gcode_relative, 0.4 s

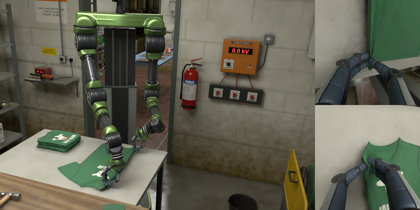R 652 -89 830, 4 -41 -91, -48 -81 34, 0, tips 0 -10 145, 12 6 147, -12 8 147. L 274 95 830, -15 -30 -94, -41 -85 34, 0, tips 0 9 145, 12 -5 147, -12 -4 146. Base. Camera 2044 -65 1768, -93 15 -33, 15 99 4

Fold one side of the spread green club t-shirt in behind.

T1 G91 G1 X2.2 Y4.0 Z-2.5 A-0.2 B-0.4 C-0.1 S0.0
T2 G91 G1 X1.7 Y3.8 Z-2.6
